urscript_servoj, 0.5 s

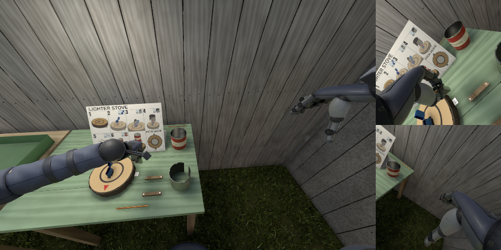R joints 36 124 -14 127 112 -59 27, 374 -379 420, 0 0 -100, 100 0 0, 96, tips 15 -12 123, 21 106 124, 4 106 125, -13 107 122, -28 104 102. L joints 66 55 -82 122 37 -74 59, 504 199 135, 2 14 -99, -98 19 1, 6, tips 15 -35 124, 24 -56 125, 7 -56 126, -10 -42 56, -22 -42 51. Torso joints 749. Base. Camera 134 -8 649, 75 -7 -65, -9 -100 0
servoj([0.6331, 2.1635, -0.2460, 2.2215, 1.9462, -1.0374, 0.4758]) # right
rq_move(0) # right
set_thumb([0.015, -0.012, 0.123]) # right
set_index([0.021, 0.106, 0.124]) # right
set_middle([0.004, 0.106, 0.125]) # right
set_ring([-0.013, 0.107, 0.122]) # right
set_little([-0.028, 0.104, 0.102]) # right
servoj([1.1571, 0.9530, -1.4247, 2.1292, 0.6506, -1.2979, 1.0236]) # left
rq_move(239) # left
set_thumb([0.015, -0.035, 0.124]) # left
set_index([0.024, -0.056, 0.125]) # left
set_middle([0.007, -0.056, 0.126]) # left
set_ring([-0.010, -0.042, 0.056]) # left
set_little([-0.022, -0.042, 0.051]) # left
set_torso([0.749])
set_base([0.000, 0.000, 0.0000])

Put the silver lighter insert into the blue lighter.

servoj([0.6309, 2.1635, -0.2442, 2.2209, 1.9455, -1.0372, 0.4765]) # right
servoj([1.2584, 1.2593, -1.3866, 2.0708, 1.2608, -0.8843, 0.0499]) # left
rq_move(255) # left
set_thumb([0.016, -0.048, 0.121]) # left
set_index([0.023, -0.050, 0.124]) # left
set_middle([0.006, -0.049, 0.123]) # left
set_ring([-0.011, -0.043, 0.056]) # left
set_base([0.000, 0.000, 0.0005])
